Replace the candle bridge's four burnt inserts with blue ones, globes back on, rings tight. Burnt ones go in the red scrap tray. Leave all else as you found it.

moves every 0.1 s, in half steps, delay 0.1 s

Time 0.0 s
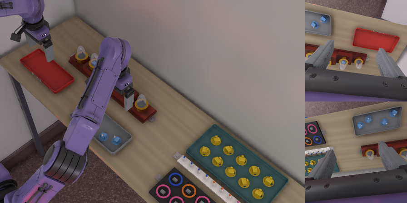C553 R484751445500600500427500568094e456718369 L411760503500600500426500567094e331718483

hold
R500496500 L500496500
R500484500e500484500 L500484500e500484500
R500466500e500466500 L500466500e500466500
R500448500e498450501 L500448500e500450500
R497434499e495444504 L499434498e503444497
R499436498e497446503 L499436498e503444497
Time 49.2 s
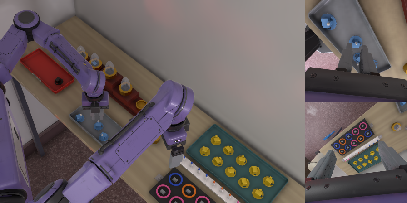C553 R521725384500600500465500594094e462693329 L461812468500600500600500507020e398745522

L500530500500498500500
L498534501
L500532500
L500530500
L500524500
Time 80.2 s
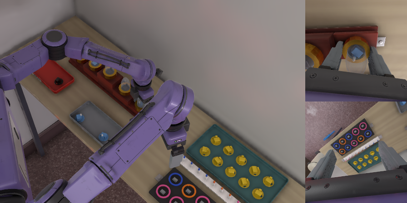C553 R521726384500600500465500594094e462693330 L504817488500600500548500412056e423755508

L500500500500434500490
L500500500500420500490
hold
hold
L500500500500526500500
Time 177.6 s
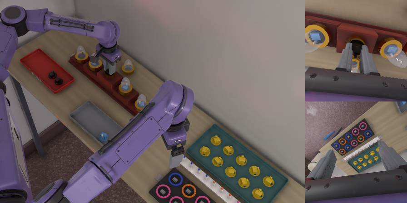C553 R521726384500600500465500594094e462693329 L470800520500600500427500568020e387742524

L420460521500492500500
L394476529500488500500
L374496534500486500500
L366510535499486503500
L364522535499486503500
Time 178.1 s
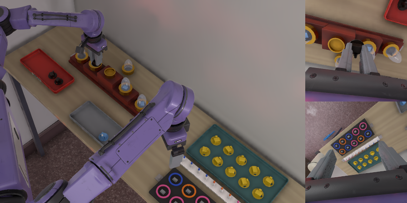C553 R521725384500600500465500594094e462693329 L454792524501600500423501564020e370744525

L364528535499486503500
L366534535501486502500
L366538535501486502500
L368542534501486502500e394554437
L370546533499484503500e402550430
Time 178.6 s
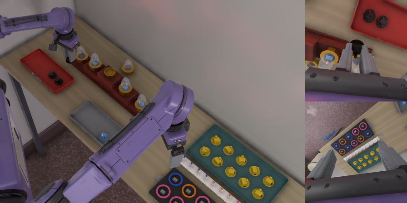C553 R521725384500600500465500594094e462693329 L426798532501600500417501556020e344758518

L377552531499486503500
L391554526499488503500
L416556520501492502500
L444552515
L471538508
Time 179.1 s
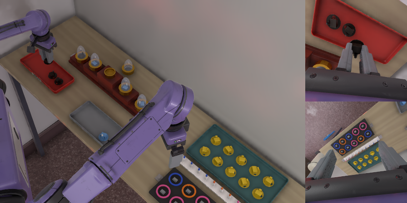C553 R521725384500600500465500594094e462693329 L402809538501600500412501548020e327768503

hold
hold
hold
hold
L498516501
L498532501
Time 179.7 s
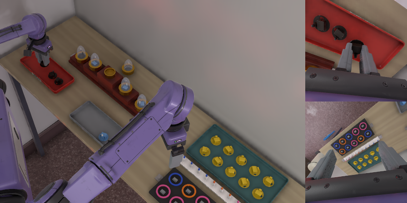C553 R521725384500600500465500594094e462693329 L398813539500600500412500547020e325771500

L498542501e499520492
L500540500e501522491
L499534498
L499526498500500500510
L500516500500500500509
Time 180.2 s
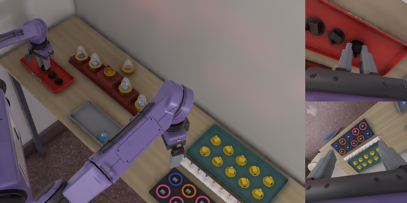C553 R521725385500600500465500594094e462693329 L398821539500600500412500547020e325774499

hold
hold
hold
hold
L499482498
L499458498
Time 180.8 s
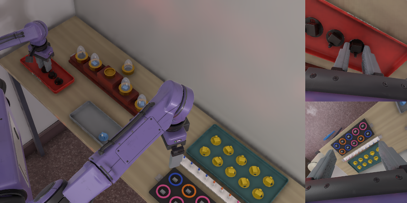C553 R521725384500600500465500594094e462693329 L398823539500600500412500547029e325775499

L503426495
L509404489500498500500e505466520
L524396471
L540402451500496500500
L558422428
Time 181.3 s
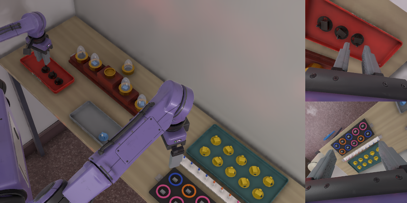C553 R521725384500600500465500594094e462693329 L399808538500600500411500546029e325769501

L572444412500496500500
L581468401498496501500
L583486396498494501492
L584500393
L584508393499496498500
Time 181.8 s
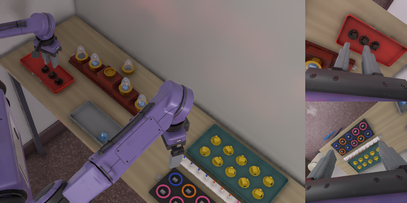C553 R521725384500600500465500594094e462693329 L413796520500600500410500544021e332759510

L585512395499496498500
L585512395499496498500
L584512393497494499500
L584512393
L584512393499496498500
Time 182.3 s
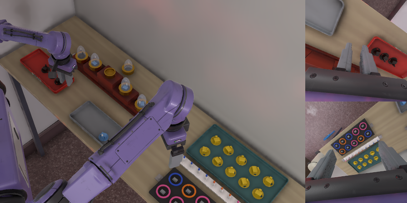C553 R521725384500600500465500594094e462693329 L431798498499600500409499541021e351752521

L584512393499496498500
L587514395499494498500
L587514395
L585516395499496498500
L583518396499496498500e643478468
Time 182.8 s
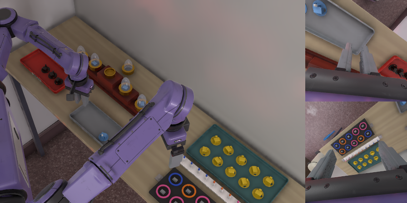C553 R521725384500600500465500594094e462693329 L449801475499600500407499537021e382745525

L579522402499496498500e631490462
L571526411
L555534433
L539538453
L521530476
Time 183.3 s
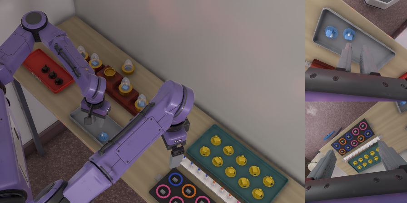C553 R522725384500600500465500594094e462693329 L464806455499600501406499535021e409742517

hold
hold
hold
hold
L503514501500506500500
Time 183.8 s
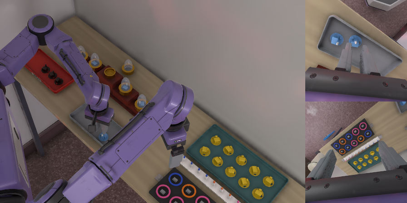C553 R521725384500600500465500594094e462693329 L467810452500600500406500535021e413743515

L503528503500510500500
L501538504500510500500e503530501
L501540502e503528501
L501538502
L500534500
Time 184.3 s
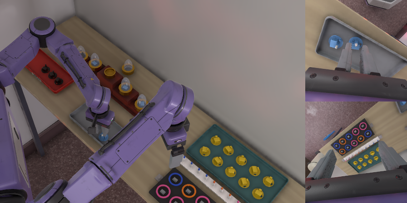C553 R521725384500600500465500594094e462693329 L467815453500600500408500540021e413746515

L500528500
L500520500
L500512500
hold
hold
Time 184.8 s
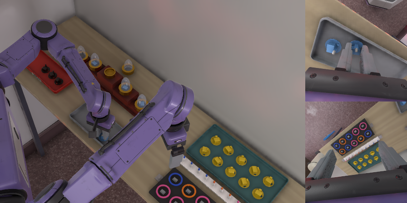C553 R521725384500600500465500594094e462693329 L467821453500600500408500540021e414749515

L500500500500500500492
hold
L500500500500500500494
hold
L498500501500500500497
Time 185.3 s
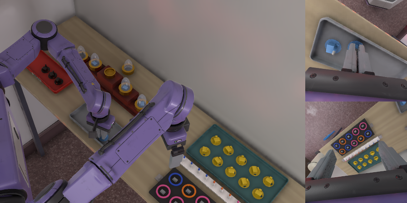C553 R521725384500600500465500594094e462693329 L467821453500600500408500540007e414749515

hold
hold
L500500500
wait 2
L500482500
L501462502
L501446515e484480508
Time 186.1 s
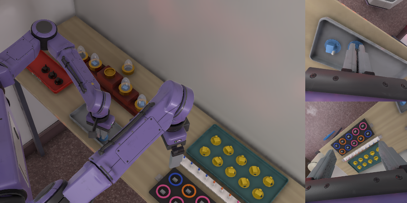C553 R521725384500600500465500594094e462693329 L467820453500600500408500540007e413749515

L502442531500498500500
L503442558500494500500
L503440585500490500500
L504442604500486500500e435484526
L505444614500486500500e432488525
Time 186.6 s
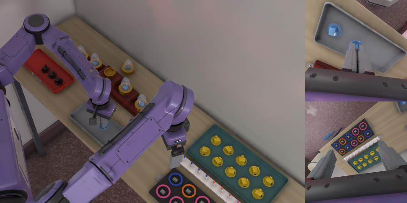C553 R521725384500600500465500594094e462693330 L467809461500600500407500537007e407744518

L504448619500486500500e436498522
L505450621500486500500
L506456623501484502500
L506458623501484502500
L506462623501484502500
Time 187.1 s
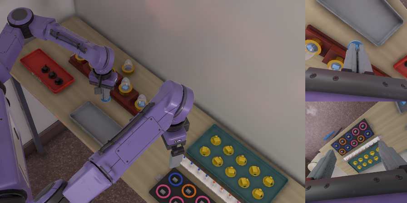C553 R521725384500600500465500594094e462693329 L469797486500600499404500527007e393742523

L504466623502486499500e472502505
L505476614502488499500e482506504
L503486602502490499500
L503506577500492500500
L501522554
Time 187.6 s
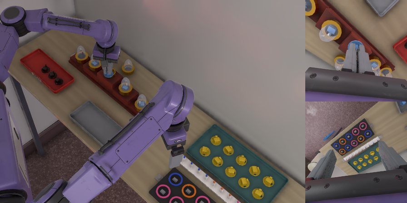C553 R521725384500600500465500594094e462693329 L470791511500600499402500517007e387742524

L501536529
L502536512
L501528504
hold
hold
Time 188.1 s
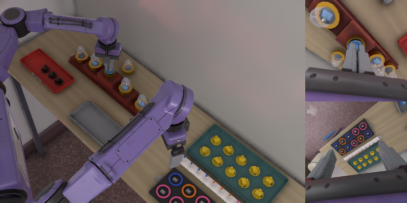C553 R521725384500600500465500594094e462693329 L470797518500600499401500515007e387744524

hold
hold
L499502498
L499506498
L500508500
L500510500
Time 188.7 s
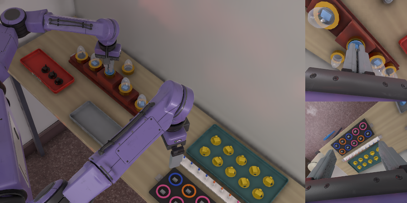C553 R521725384500600500465500594094e462693329 L470798518500600500401500515007e386744524

hold
hold
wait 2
L500506500
L500512500
hold
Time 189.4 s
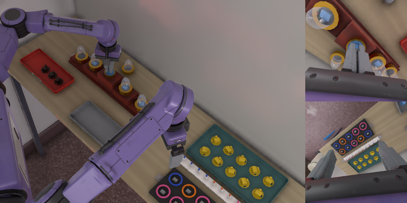C553 R521725384500600500465500594094e462693329 L470799518500600500401500515007e386745525

L500506500500500500511
hold
hold
hold
L500496500
L500478500
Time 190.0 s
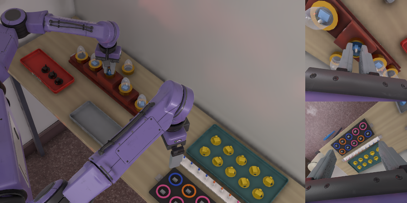C553 R521725384500600500465500594094e462693329 L470801518500600500401500515018e387745525

L500458500500498500500
L505440509500494500500
L513436519500490500500e520482495
L529456541501484502500e533490493
L543482559501478502529
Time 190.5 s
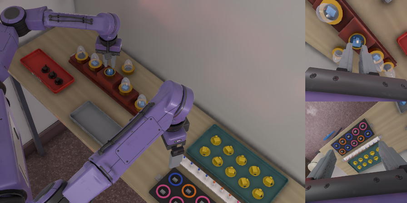C553 R521725384500600500465500594094e462693329 L472791520500600500401500511018e387742524

L558520578500472500500
L565542588502468499500
L563562586502468499500
L555568576502470499500
L541568558502478499500
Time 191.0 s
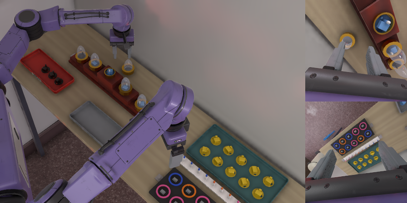C553 R521725385500600500465500594094e462693329 L484797536499600499400499491047e400743521

L528560539501484497500e537528485
L514542523e519526494
Le508518499
L501506504502500499500
hold
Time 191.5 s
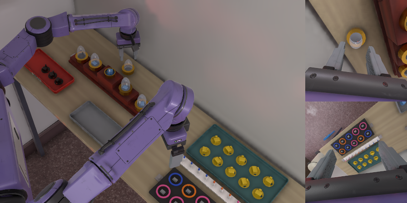C553 R521725385500600500465500594094e462693329 L489806543500600499402500481047e409748518

hold
hold
L502526499
L500550500
L500568500
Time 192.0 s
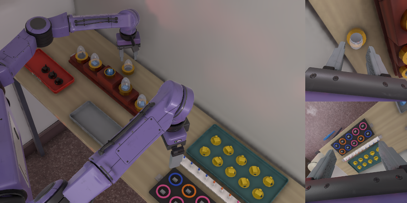C553 R521725384500600500465500594094e462693329 L489808543500600500402500482047e409748518

L500566500
L500554500
L500540500
L500524500
hold
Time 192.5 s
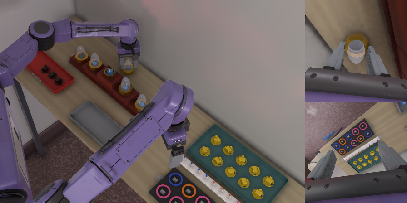C553 R521725384500600500465500594094e462693329 L489820543500600500402500482047e410752517

hold
L500500500500500500496
hold
L500498500500500500496
hold
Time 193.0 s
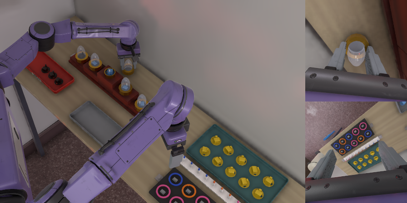C553 R521725384500600500465500594094e462693329 L489821543500600500402500482040e410753517

L500498500500500500496
hold
L499500498500500500496
hold
L500500500500500500496
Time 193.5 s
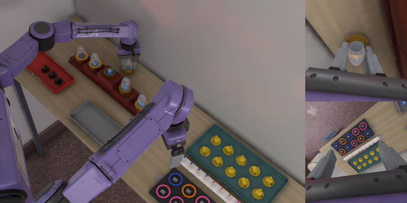C553 R521725384500600500465500594094e462693329 L489821543500600500402500482035e410753517

hold
hold
hold
L499480498
L499456498
L496424493e484474508
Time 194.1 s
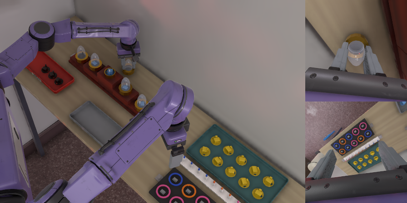C553 R521725385500600500465500594094e462693329 L489819543500600500402500482035e410752517

L489402485e474468511
L478386474
L471380463500500500500
L463380453
L458386445
